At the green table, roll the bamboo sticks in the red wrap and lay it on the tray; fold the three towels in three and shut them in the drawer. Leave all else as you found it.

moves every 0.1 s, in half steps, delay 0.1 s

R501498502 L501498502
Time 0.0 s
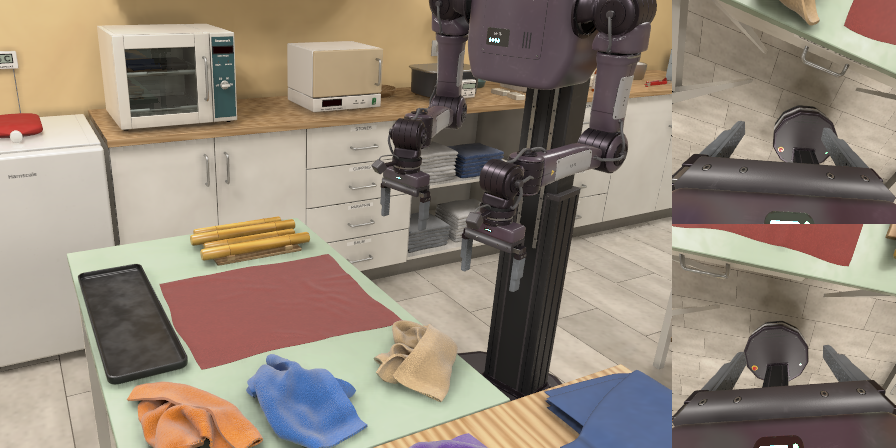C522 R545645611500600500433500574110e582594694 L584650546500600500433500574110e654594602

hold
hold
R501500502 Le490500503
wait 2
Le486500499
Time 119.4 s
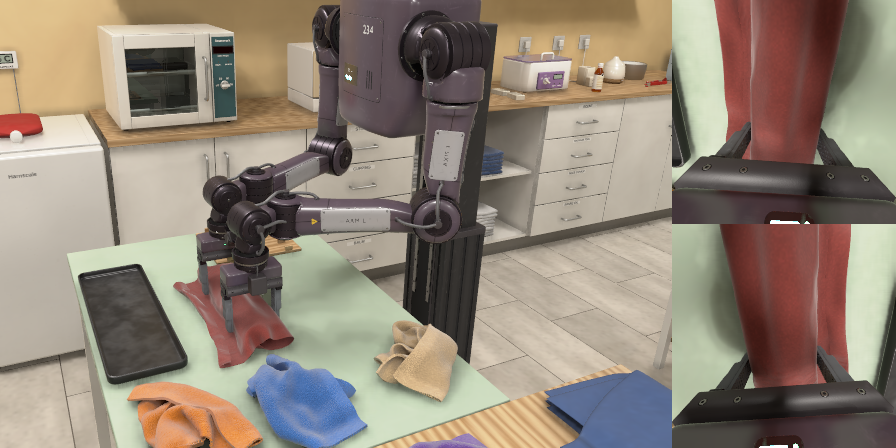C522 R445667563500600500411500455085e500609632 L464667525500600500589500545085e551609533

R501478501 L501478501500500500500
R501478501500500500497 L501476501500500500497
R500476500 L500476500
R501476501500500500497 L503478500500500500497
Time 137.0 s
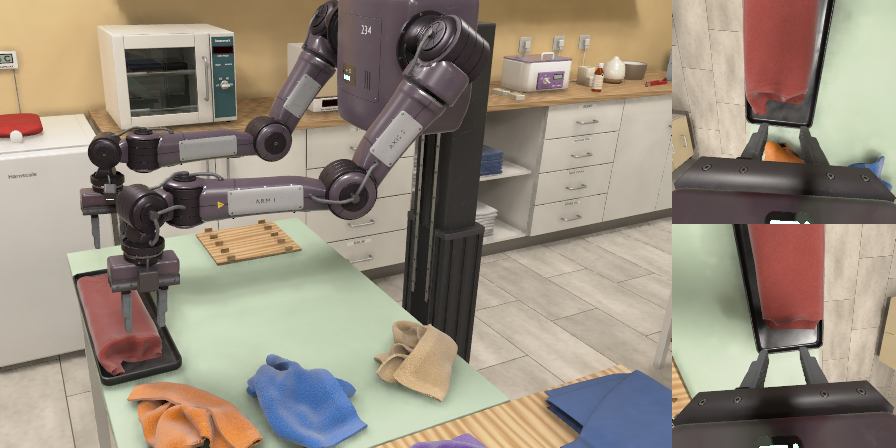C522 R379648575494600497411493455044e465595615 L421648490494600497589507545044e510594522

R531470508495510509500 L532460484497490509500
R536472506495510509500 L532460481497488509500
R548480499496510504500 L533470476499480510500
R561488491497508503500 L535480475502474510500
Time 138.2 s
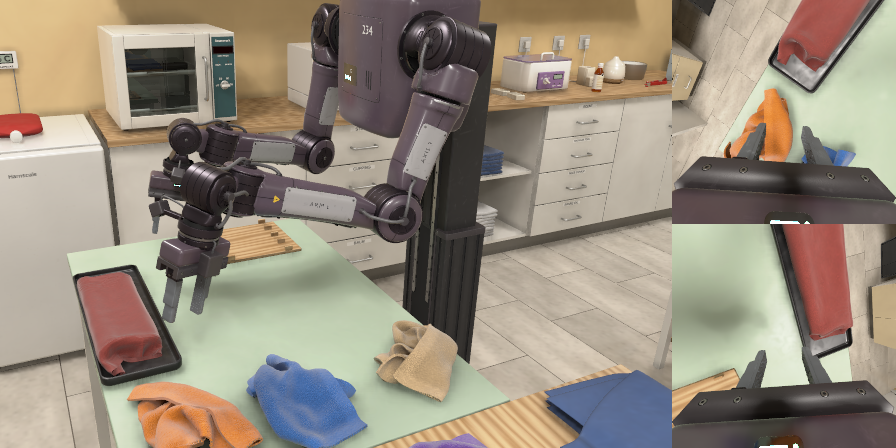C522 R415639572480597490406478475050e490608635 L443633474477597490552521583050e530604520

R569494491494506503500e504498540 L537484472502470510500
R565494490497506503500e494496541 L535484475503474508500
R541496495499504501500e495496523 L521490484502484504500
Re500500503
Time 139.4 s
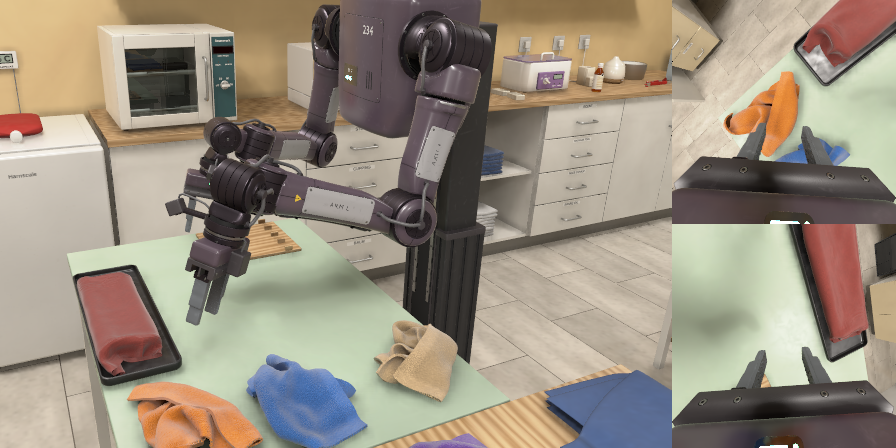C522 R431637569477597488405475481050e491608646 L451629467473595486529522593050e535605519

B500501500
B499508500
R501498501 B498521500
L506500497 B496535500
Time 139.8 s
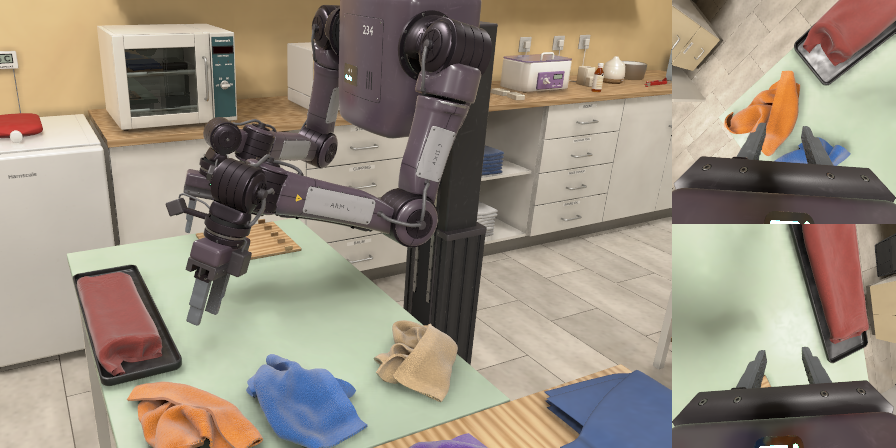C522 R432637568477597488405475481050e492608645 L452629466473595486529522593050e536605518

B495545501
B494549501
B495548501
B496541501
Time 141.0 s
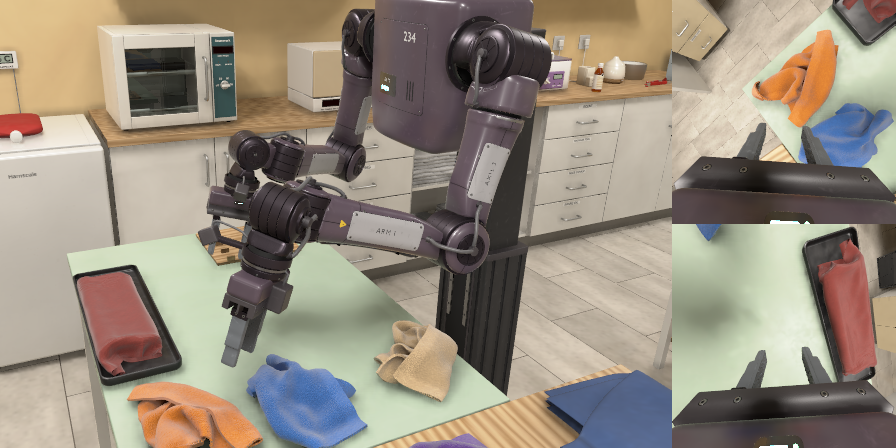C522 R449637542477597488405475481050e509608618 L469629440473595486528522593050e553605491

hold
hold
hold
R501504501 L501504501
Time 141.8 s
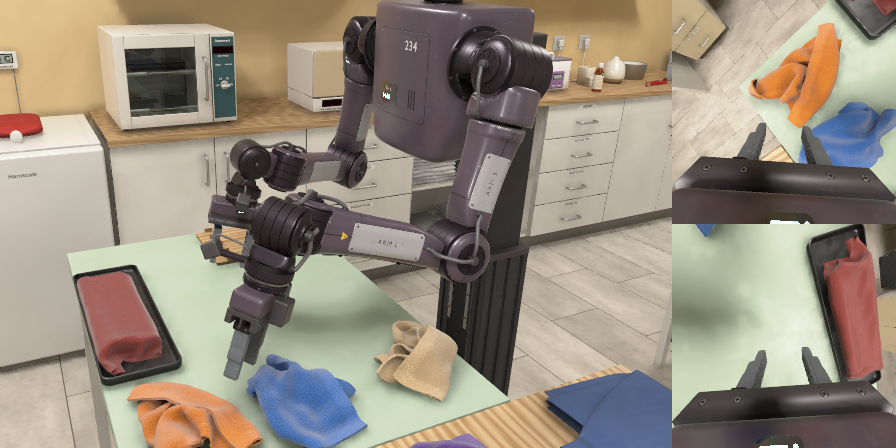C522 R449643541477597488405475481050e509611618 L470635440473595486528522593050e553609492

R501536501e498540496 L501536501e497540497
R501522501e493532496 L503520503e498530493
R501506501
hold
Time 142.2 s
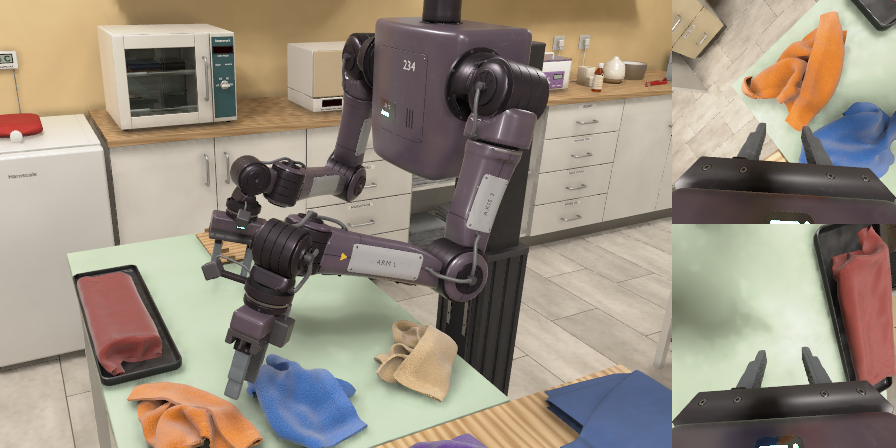C522 R449650541477597488405475481050e509620618 L470642440473595486528522593050e554618491

L501498501
hold
hold
L500510503501512493494
L500522503502526486500
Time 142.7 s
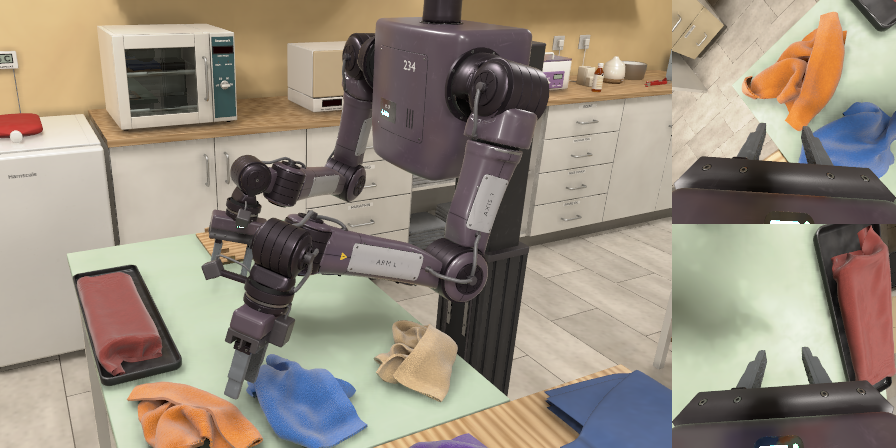C522 R449649541477597488405475481050e509620618 L470642440473595486528522593050e553618491

L500526503504530484500
L500526503504530484500
L502526504501530484500
L500526503501530484500
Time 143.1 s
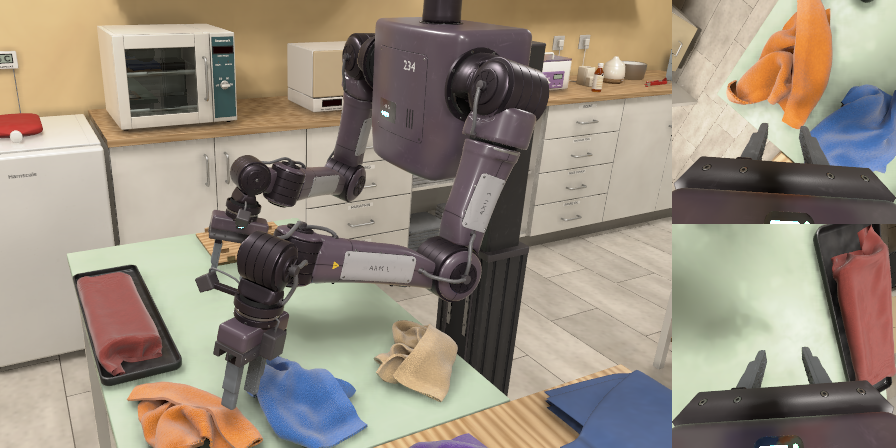C522 R449649541477597488405475481050e509620618 L469648440482598494550515586044e550616490

L500524503504530484500
L500524503504528484500
L500524503502528486497
L501526501502528486500
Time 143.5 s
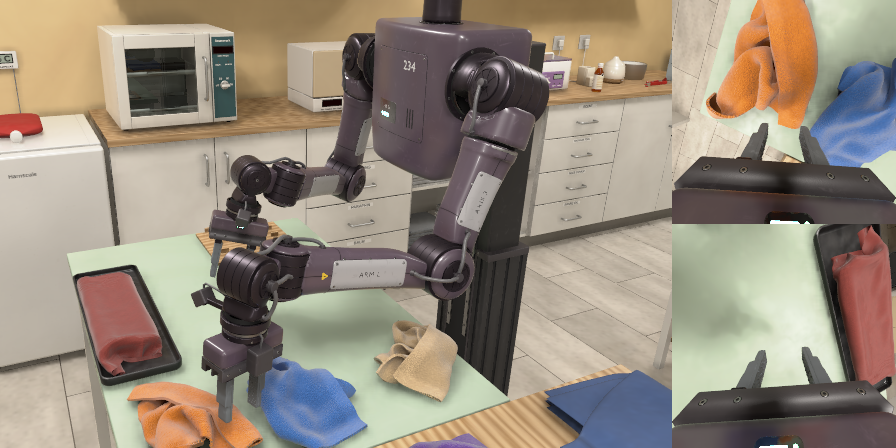C522 R449649541477597488405475481050e509620618 L469654440493600499569506572044e547615488

L501524501503518489500
L503524503
L503522503501500496500
L503524503
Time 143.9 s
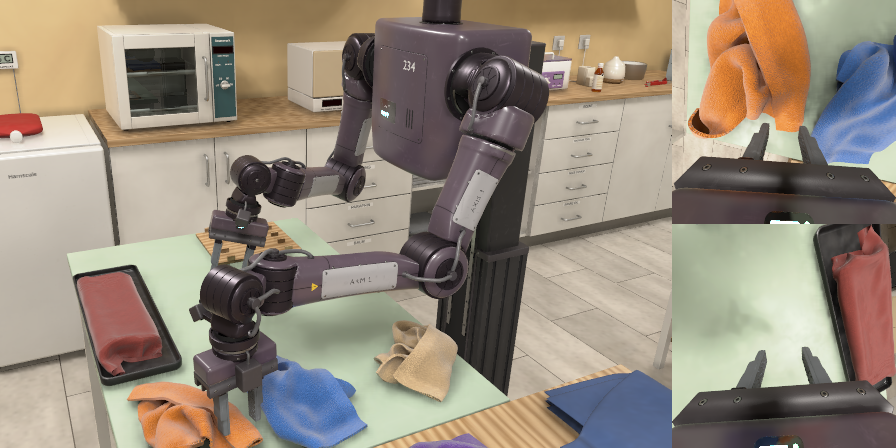C522 R449649541477597488405475481050e509620618 L469660440501600501578498562041e544613487

L501524501503500497500
L501526501503500497500
L501524501501500496500
L503520503
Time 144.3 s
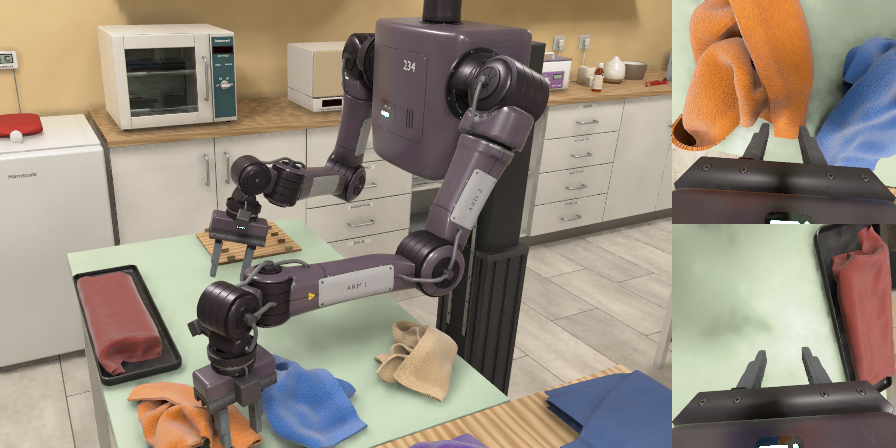C522 R449649541477597488405475481050e509620618 L469665440504600503578495562041e542613487

L501512501
hold
hold
hold
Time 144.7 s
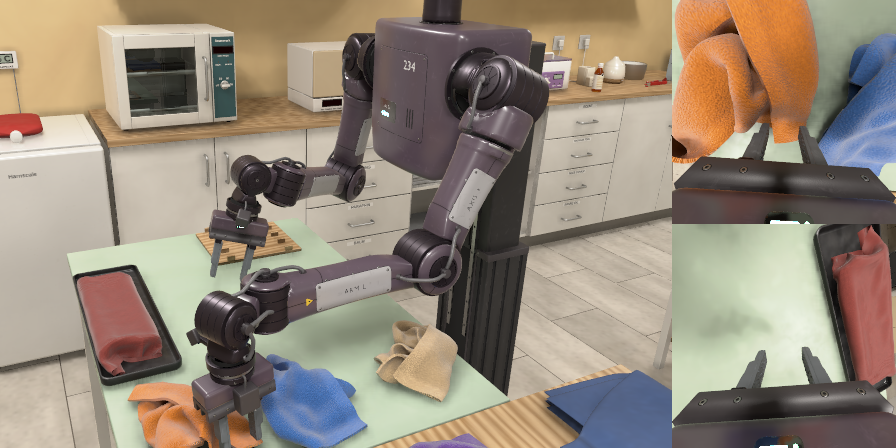C522 R449649541477597488405475481050e509620618 L469668441506600503578494562041e541612487

L501500501501500499497
hold
L503500500
hold
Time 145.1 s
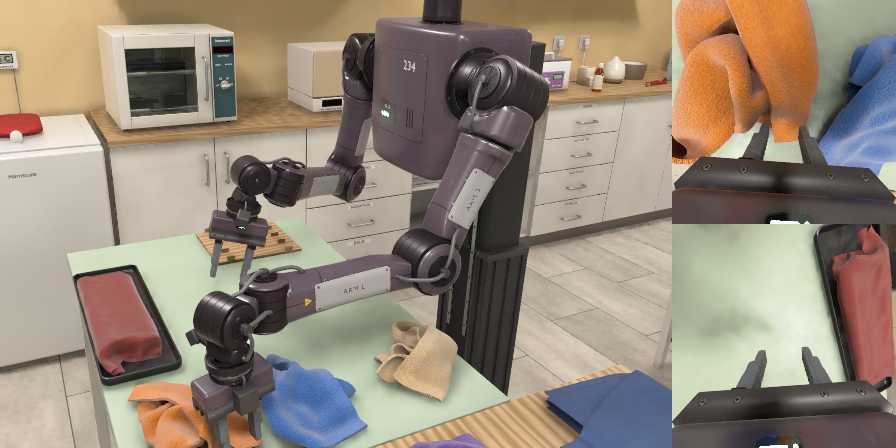C522 R449649541477597488405475481050e509620618 L469668441506600504578493562041e541612487

L503502500500498500497
hold
L503500500500500500497
hold
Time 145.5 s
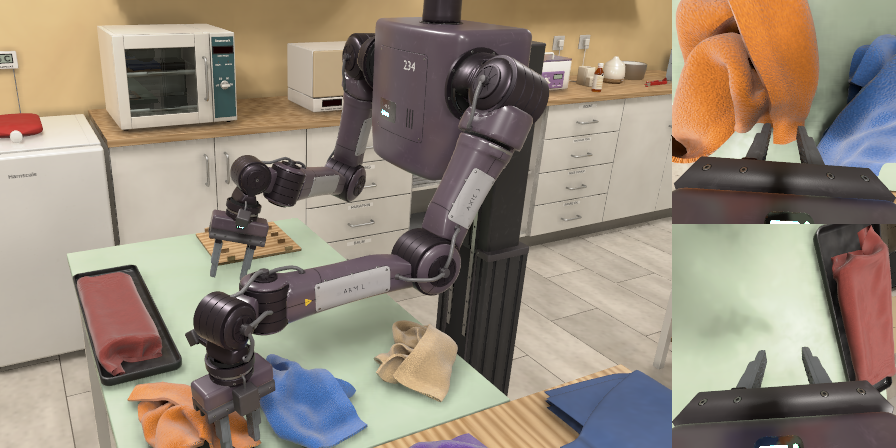C522 R449649541477597488405475481050e509620618 L469668440506600504578493562033e541612487

L501500501499500499497
hold
L504500501500500500497
hold
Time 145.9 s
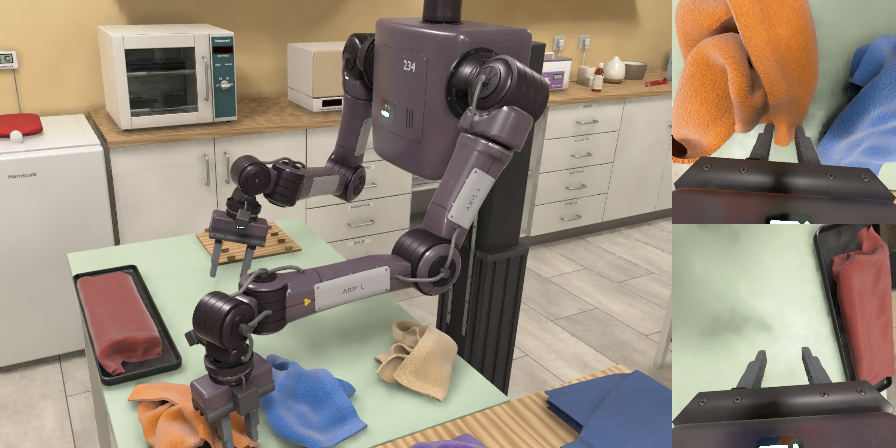C522 R449649541477597488405475481050e509620618 L469668440507600503578493562027e541612487

L501500501500500500497
hold
L501500501499500501497
hold
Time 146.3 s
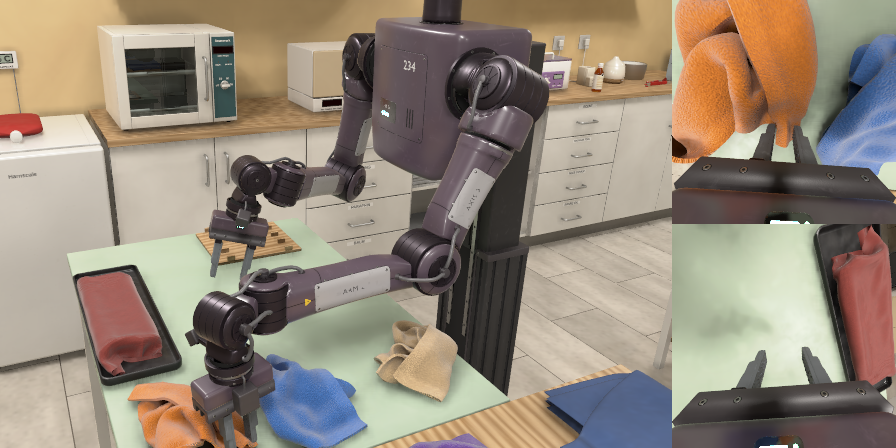C522 R449649541477597488405475481050e509620618 L469668440507600503578493562022e541612487

L501502501500500500497
hold
L503500500500500500497
hold
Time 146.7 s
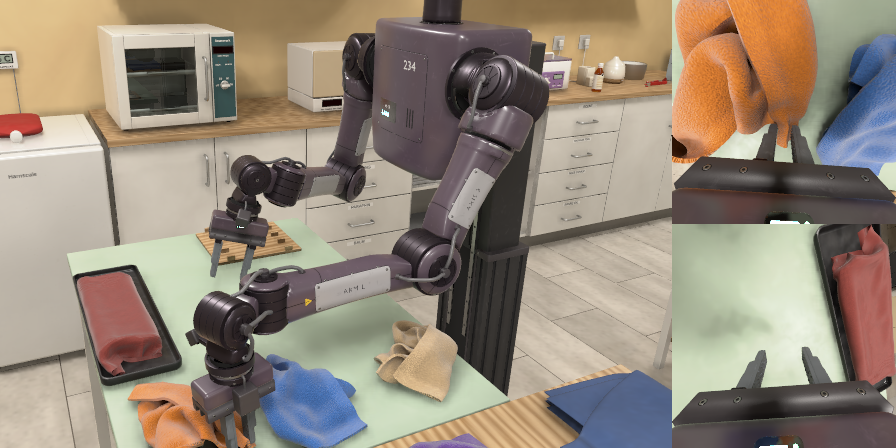C522 R449649541477597488405475481050e509620618 L469668440506600503578493562016e541612487

L501502501500500500497
hold
L503502503500500500497
hold
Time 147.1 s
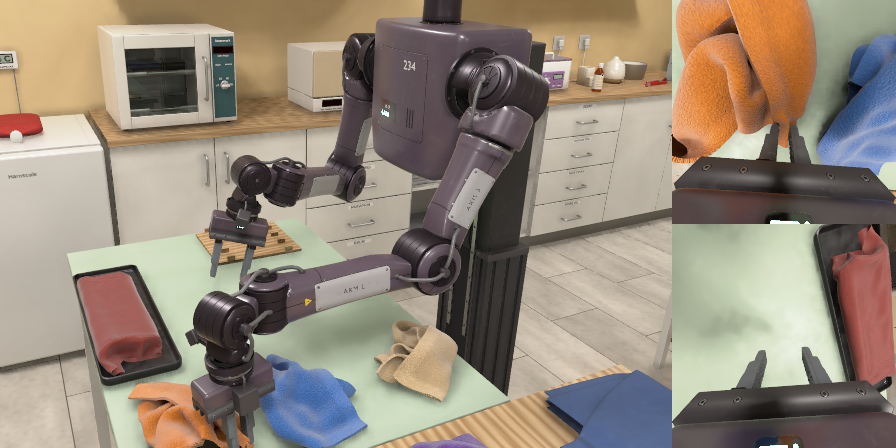C522 R449649541477597488405475481050e509620618 L469668440506600504578493562012e541612487

L503502500500500500497
hold
hold
hold
L503502500497500500497
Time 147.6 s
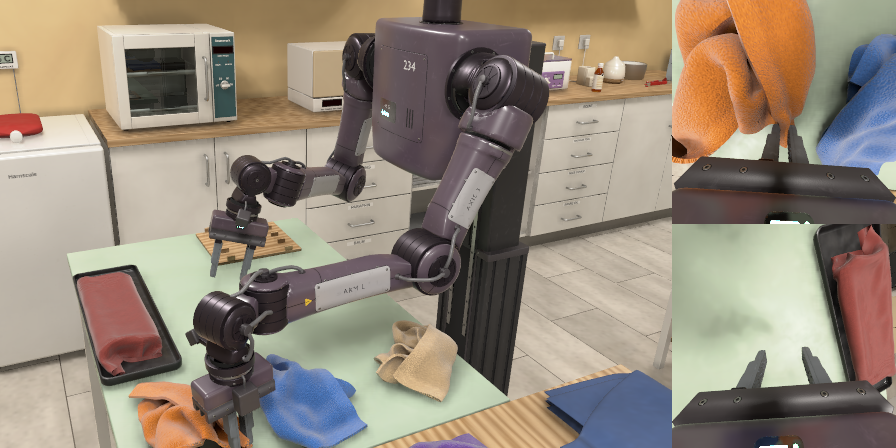C522 R449649541477597488405475481050e509620618 L469668440506600504578493562010e541612487

hold
hold
L503500500
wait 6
L502486504499500504497
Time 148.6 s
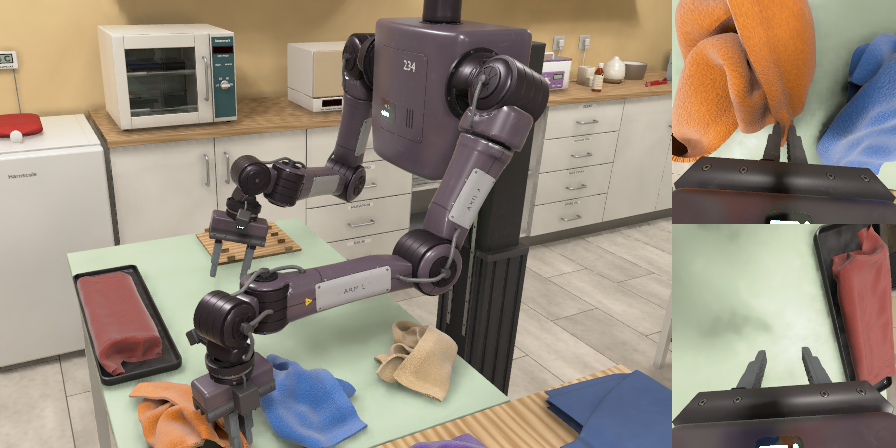C522 R449649541477597488405475481050e509620618 L469668440507600503578493562008e541612487

L499474507497500506504
L499480504497500506500
L500492503
hold
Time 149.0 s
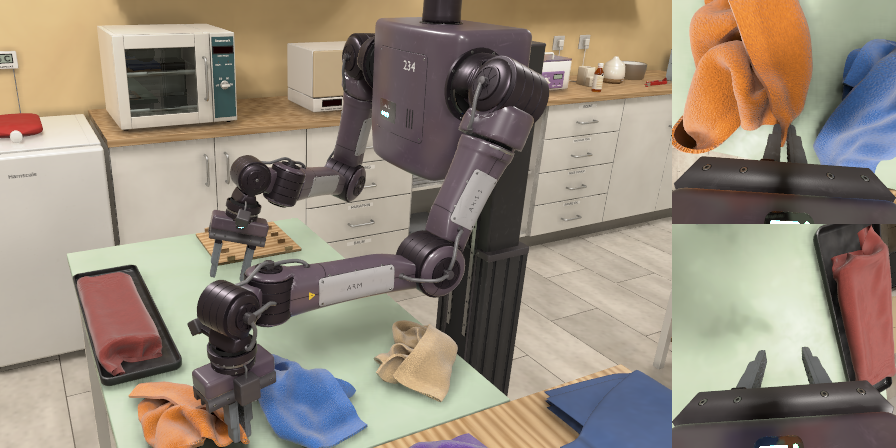C522 R449649541477597488405475481050e509620618 L469665441503600501578497562007e543613488

L501498501500500500504
hold
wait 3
L500498500
hold
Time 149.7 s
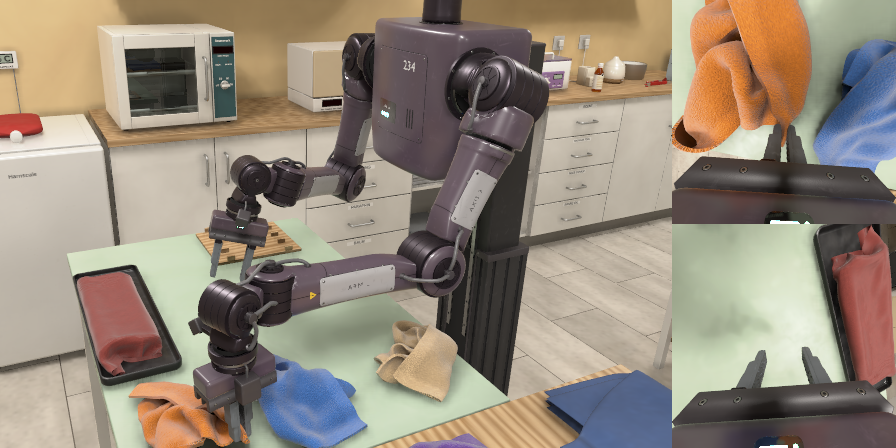C522 R449649541477597488405475481050e509620618 L469665441503600502578497562007e543613488

hold
hold
R501496501 L501496501
R501486501e500488494 L501486501e493484496
R501474501e501474496 L501474501e493470496
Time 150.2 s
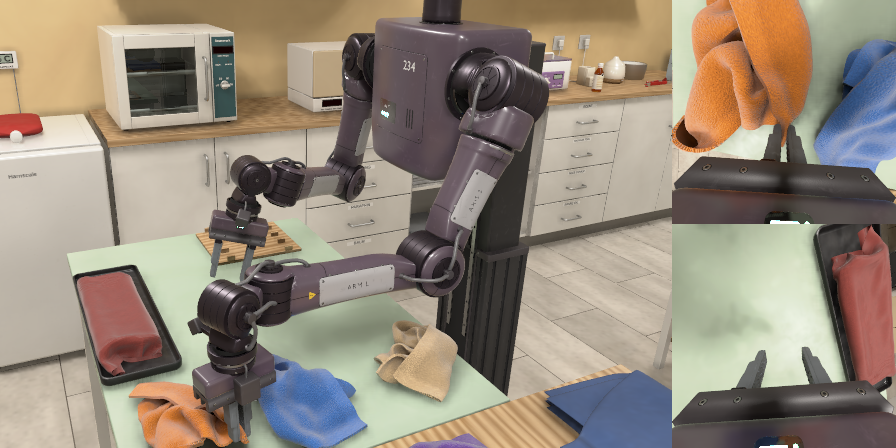C522 R449649541477597488405475481050e509620618 L468664441503600502578497562007e543613488

R501462501e501464496 L501462501e496460499
R503452503e496460496 L501452501e497458497
R501448501e493458496 L503448500e496456496
R501452501e497460494 L501452501e497456497
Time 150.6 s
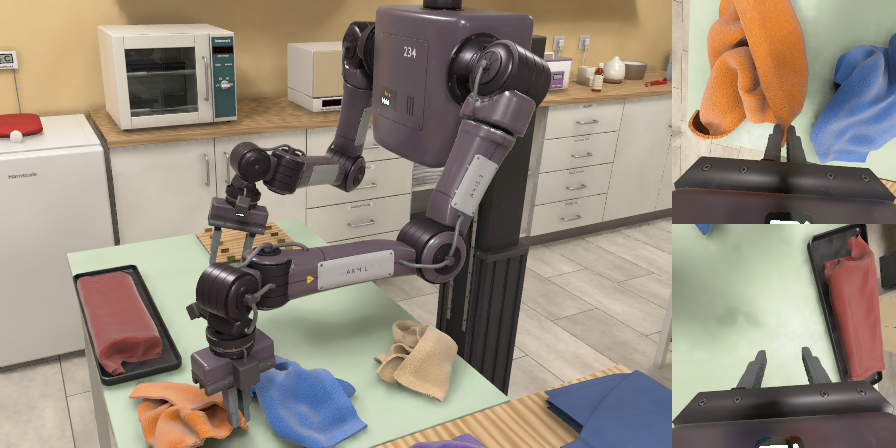C522 R449641541477597488405475481050e508613618 L468656441503600502578497562007e543606487

R501458501e500460494 L501456501e496458499
R501460501e500460494 L501458501e496458499
R501458501e500460494 L501458501e496458499
R501462501e500460494 L501462501e494458500
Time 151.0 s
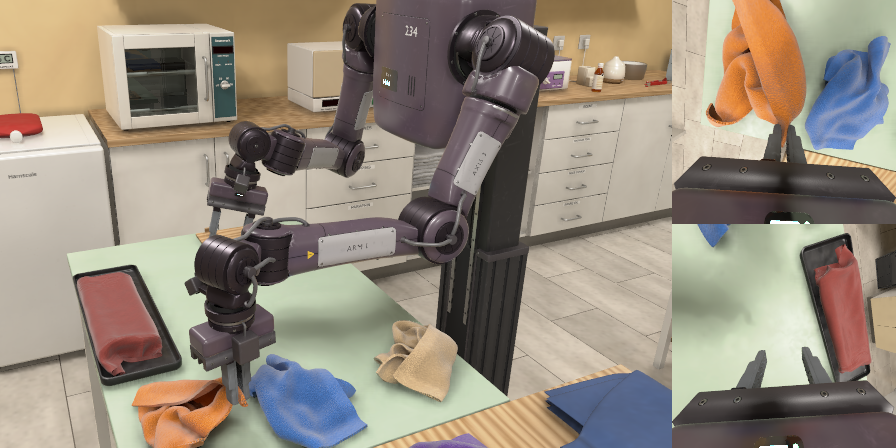C522 R449631541477597488405475481050e508604618 L469647441503600502578496562007e543597487

R501460501e500460494 L503458503e496458499
R503458500e500460494 L501458501e496458499
R503458500e500460494 L501458501e496458499
R501458501e500460494 L501458501e494458500
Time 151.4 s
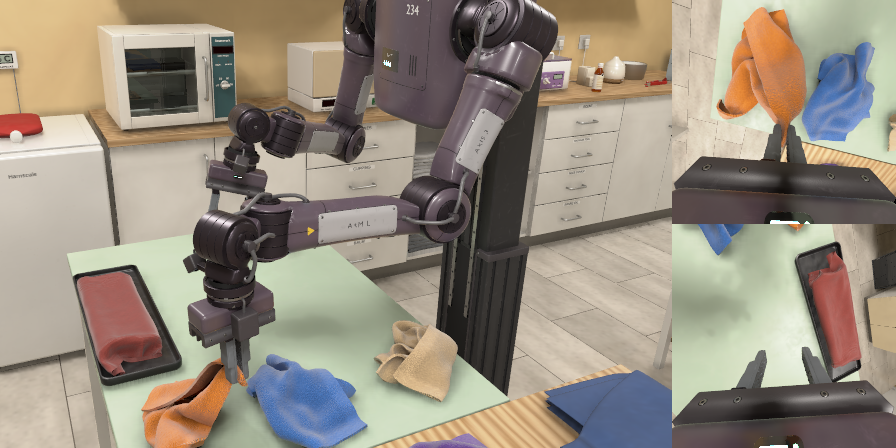C522 R449622541477597488405475481050e508595618 L468638441503600502578497562007e543588487

R501460501e500460494 L501458501e496456499
R501462501e503460494 L503462503e494456500
R501472501e510462493 L500470503e493456502
R503484503e508476494 L501484501e493472502
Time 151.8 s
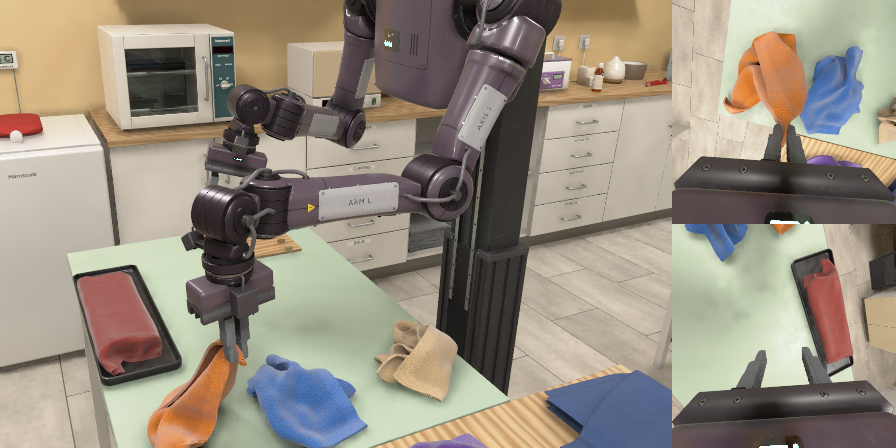C522 R449614541477597488405475481050e508586618 L469629441503600502578497562007e543579487

Le494490500
hold
hold
hold
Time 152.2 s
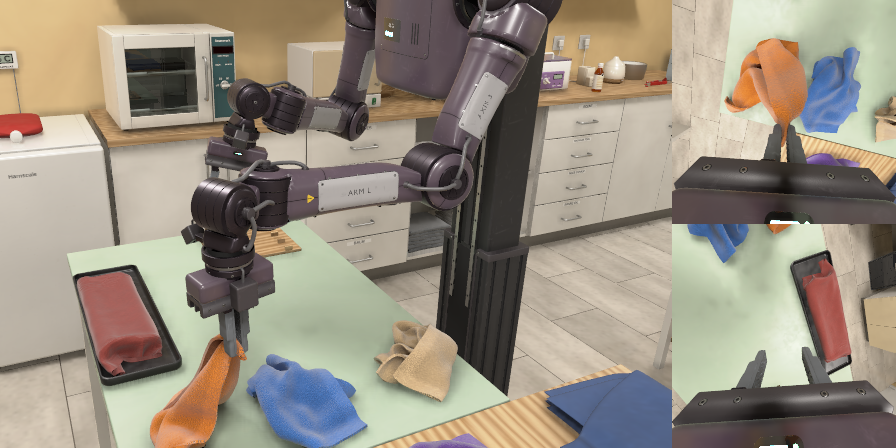C522 R449612541477597488405475481050e509583618 L469627441503600502578497562007e542575487

R501498501
hold
Re514504491
Re524504490
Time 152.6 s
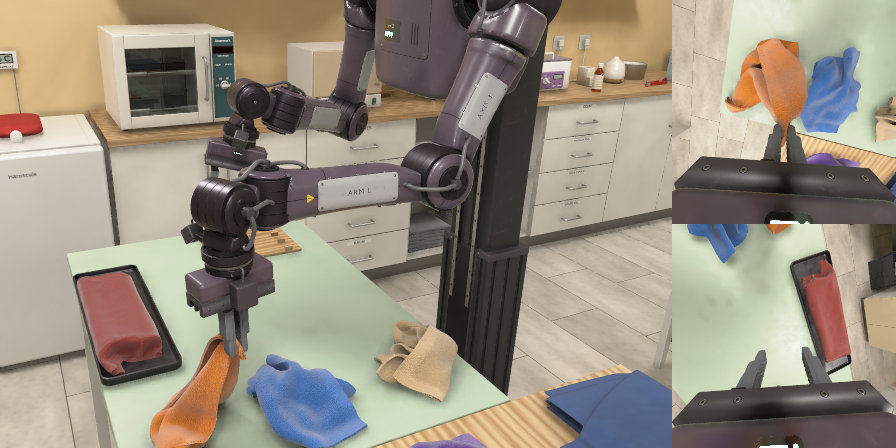C522 R449612541477597488405475481050e509583618 L468627441503600502578497562007e543576487

Re525504488
Re524504487
Re519504485
Re518504484
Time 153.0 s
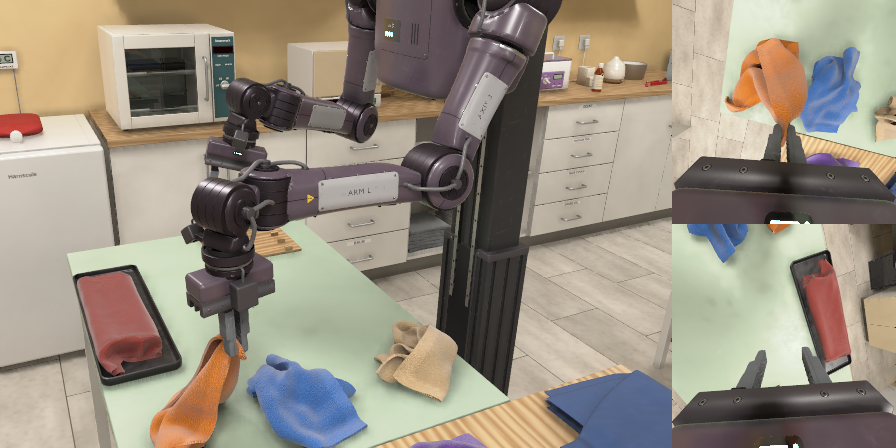C522 R449612541477597488405475481050e514583617 L469627441503600502578497562007e543575487

Re518504481
R503498503 L500494503
R509496517499500504500e521500507 L496468507495502509500
R512494534495500509500e529496530 L489438512489506517500
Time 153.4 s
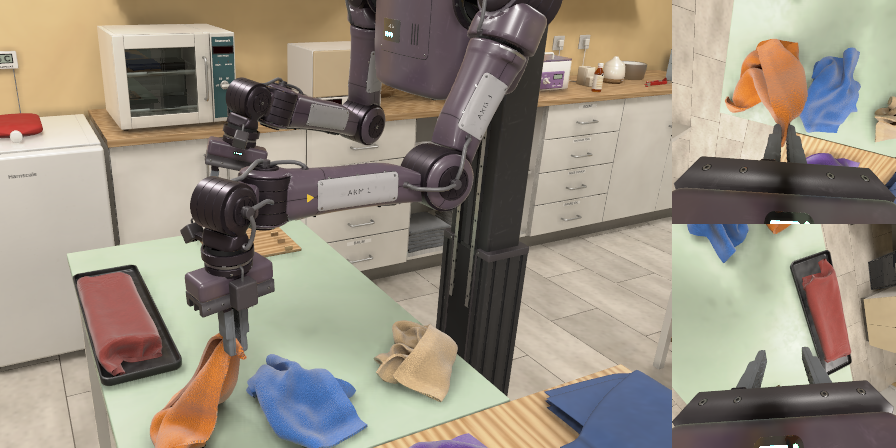C522 R449612542477596488405475481050e518584615 L468626441502600501578497562007e542576487

R517494543493500510500e531492546 L486424517488508522500
R518492545495500511500e528490549 L488422519488508522500
R515492542496500510500e528486549 L485424516488506522500
R515494539496500510500e528484549 L483426515488506522500
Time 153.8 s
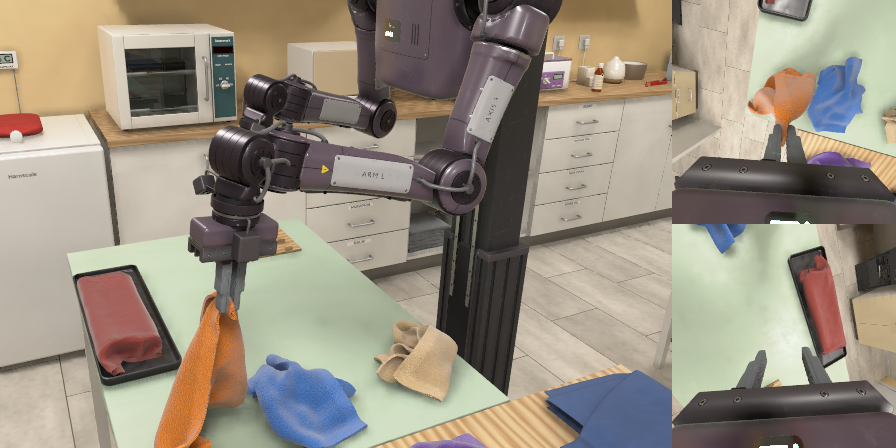C522 R453610550469594484407467482050e526582624 L465610444486599492581516557006e548578489

R515496539496502510500e530480553 L482426513488508522500
R515494539493502510500e532476553 L486424514488508522500
R511494538489500512500 L490416516488506522500
R508494538486498512500 L495412520488506522500
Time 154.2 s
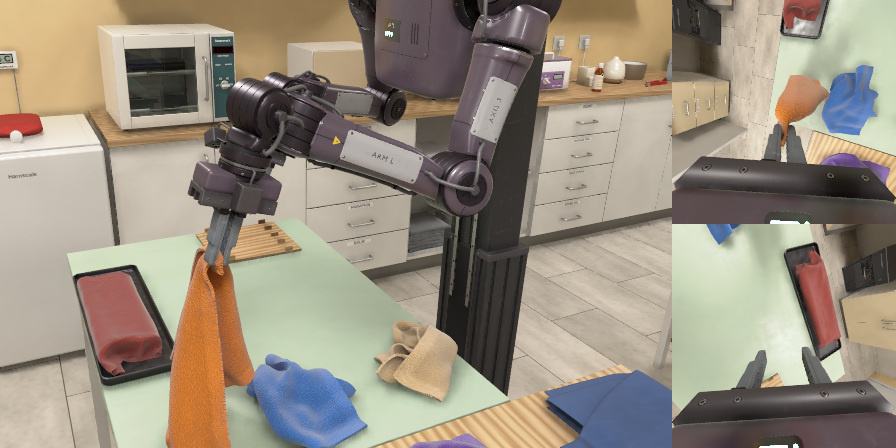C522 R455609559462590480410459484050e533578637 L461594447470594484580534550006e551579489

R505494535483498512500e608480470 L498410520486506520500
R504494534483498512500e612476441 L499410516488504519500
R502494535483500512500e604474414 L496410516489504520500
R502496538483500512500e581476415 L495410517488504522500
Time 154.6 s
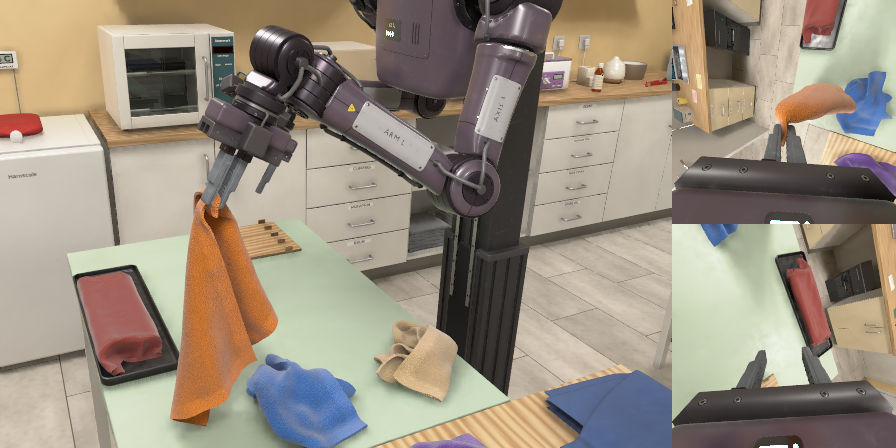C522 R456608567455583468414449489050e555572632 L460574451456587477575550544006e553579486

R502496538483498512500e546480458 L496410518486504520500
R504496540483498512500e523482497 L498408520488504519500
R504496540483498512500e517484514 L498406523488504519500
R505494538485498510500e515484517 L498412526488504519500
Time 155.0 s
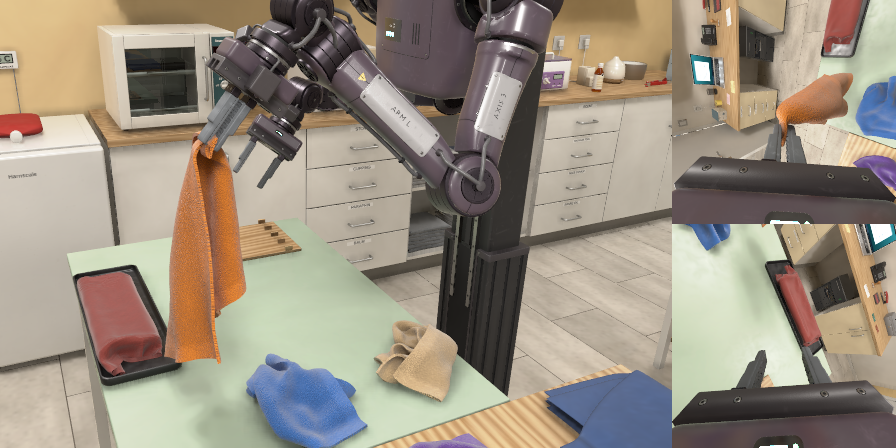C522 R456608575448574458419441495050e568567621 L459554455443577471568564536006e551576480

R503494523489500506500 L501444537493502513500
R502498507496500502500 L504480554
L506498561
L506498564
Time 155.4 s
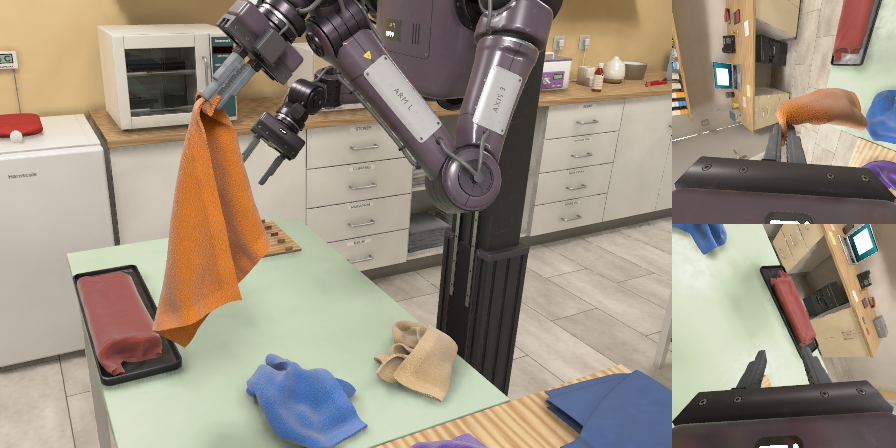C522 R457607579446570453422438499050e570564624 L459544465437571468563570532006e550573474

L506498566
L506498566
L507498565
L506498564
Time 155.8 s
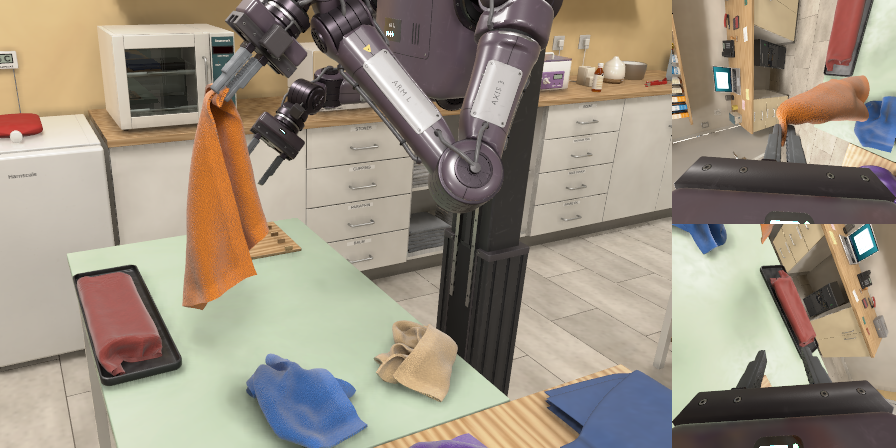C522 R456607579446570453422438499050e570564624 L460544479437571468563570532006e549570468

L506498564
L507498565
L507500565
L506498564
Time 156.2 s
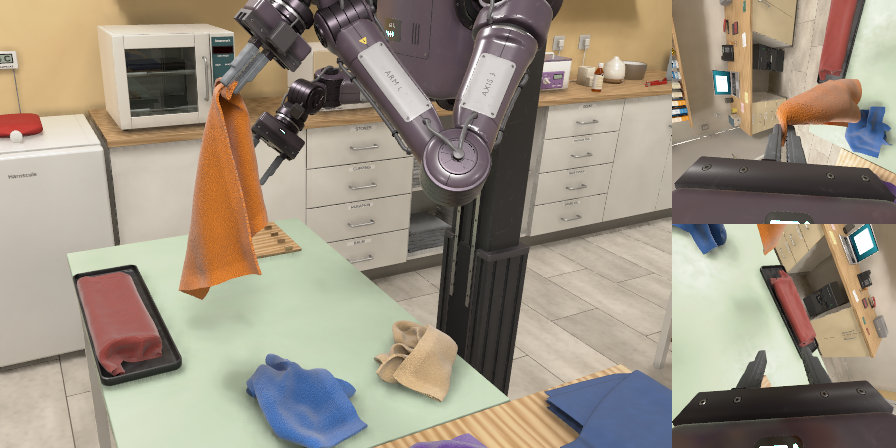C522 R456607579446570453422438499050e570564624 L461544493437571468563570532006e545566465

L505498549
L504498534
L503500525
L503498525499502501500e495522537
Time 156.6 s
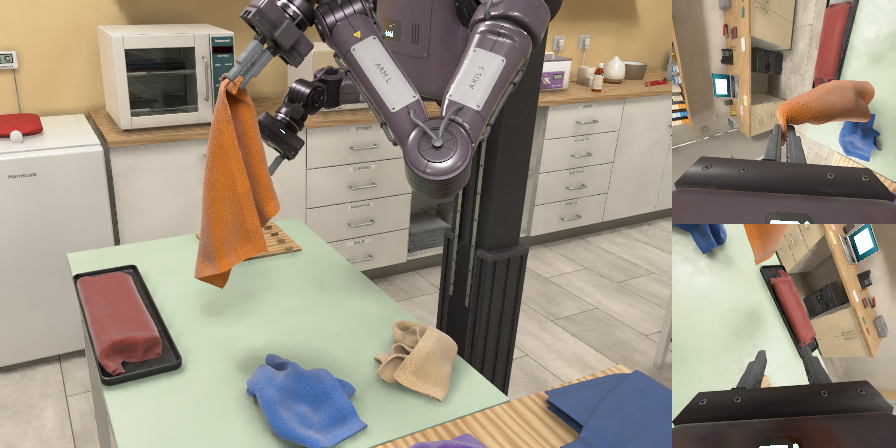C522 R456607579446570453422438499050e570564624 L462544503437571468563570532006e539563466

L503500523e509556583
L503500514500500503500e512548572
L504500504
hold
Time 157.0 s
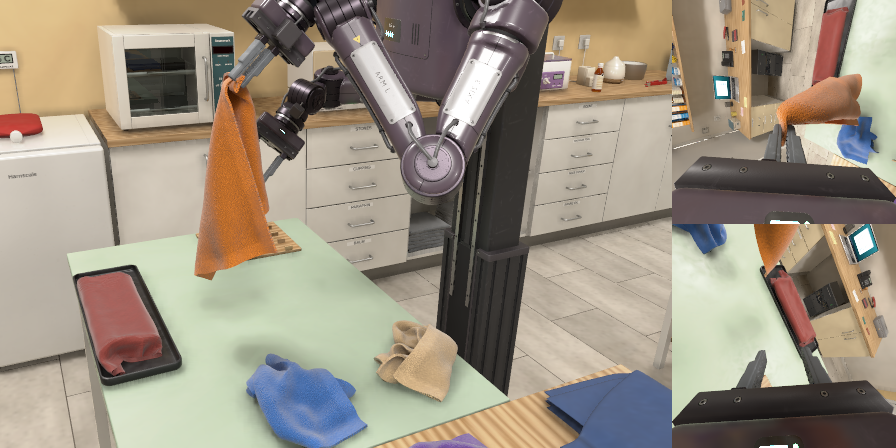C522 R456607579446570453422438499050e570564624 L462544507437571468563571532006e539570478

L503500497500500500500
hold
L503498500
hold
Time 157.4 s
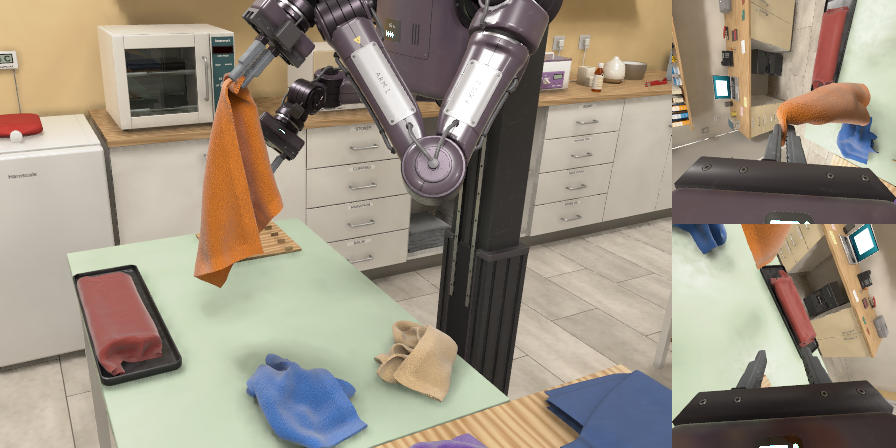C522 R456607579446570453422438499050e570565624 L462545506437571468563571532006e540571478

R504500498
R504500498
hold
hold
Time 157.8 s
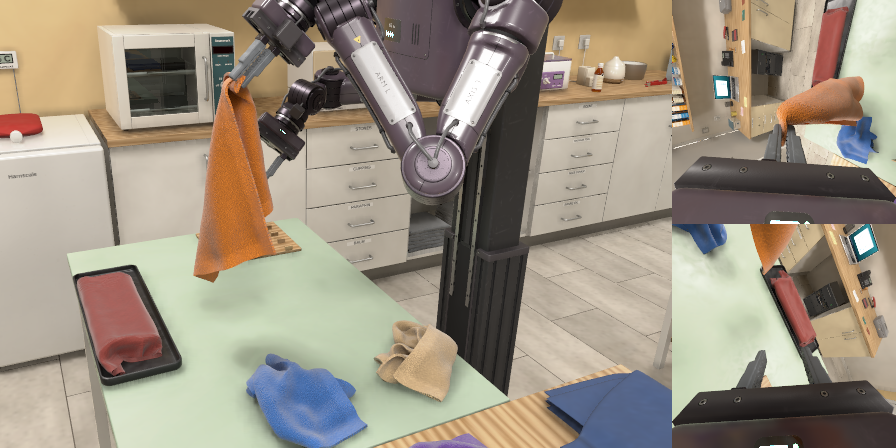C522 R457607579446570453422438499050e570564624 L462545506437571468563571532006e539571478

hold
hold
hold
L503498500
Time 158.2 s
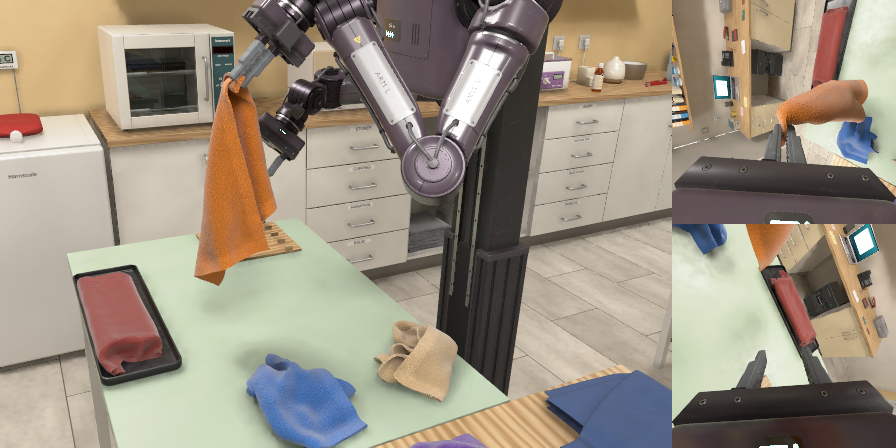C522 R457607579446570453422438499050e570564624 L462545506437571468563571532006e539571478

hold
hold
hold
hold
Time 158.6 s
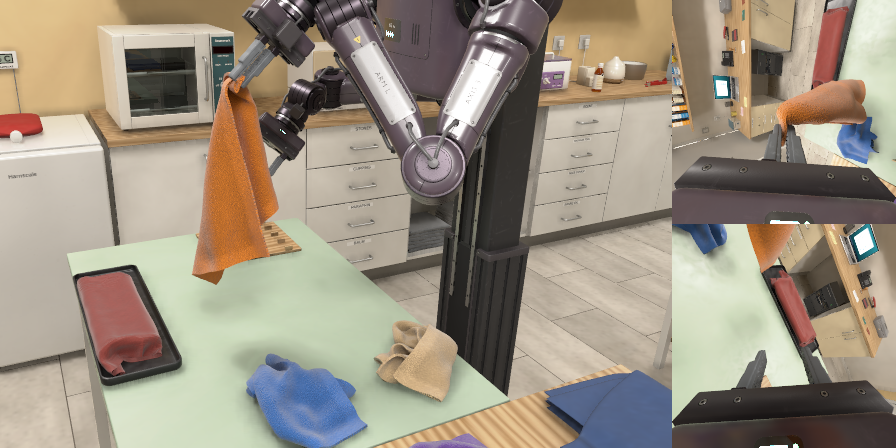C522 R457607579446570453422438499050e570564624 L462545506437571468563571532006e539571478

hold
hold
hold
hold
